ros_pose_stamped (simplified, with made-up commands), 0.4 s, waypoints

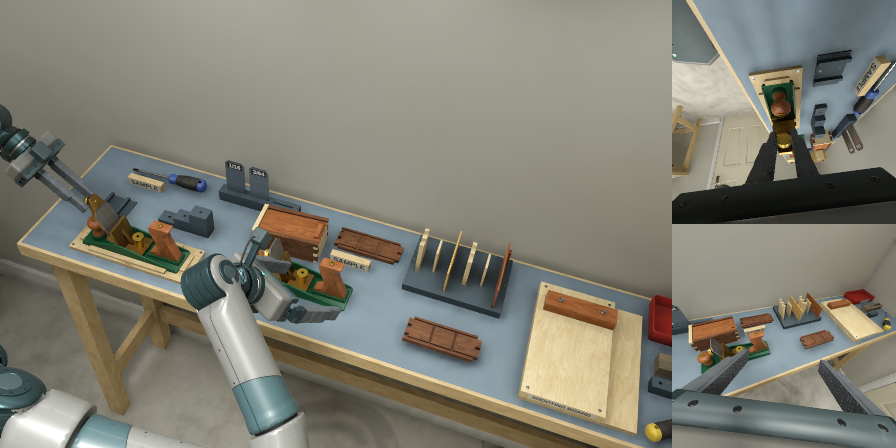R 565 -413 237, 73 -15 -67, -21 -98 0, 128. L 529 186 125, 21 -74 -64, 96 28 -1, 25. Base. Camera -42 -871 1200, 58 38 -72, 59 -81 4
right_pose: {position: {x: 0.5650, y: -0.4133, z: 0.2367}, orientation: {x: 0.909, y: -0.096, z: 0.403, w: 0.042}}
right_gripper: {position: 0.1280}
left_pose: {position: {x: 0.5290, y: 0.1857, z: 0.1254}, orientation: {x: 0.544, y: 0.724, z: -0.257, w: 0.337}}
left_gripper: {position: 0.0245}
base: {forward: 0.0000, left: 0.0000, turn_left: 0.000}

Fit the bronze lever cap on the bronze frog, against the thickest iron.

right_pose: {position: {x: 0.5646, y: -0.4138, z: 0.2368}, orientation: {x: 0.909, y: -0.096, z: 0.403, w: 0.042}}
left_pose: {position: {x: 0.5329, y: 0.1691, z: 0.1256}, orientation: {x: 0.550, y: 0.732, z: -0.243, w: 0.320}}
left_gripper: {position: 0.0000}
base: {forward: 0.0000, left: -0.0002, turn_left: 0.000}
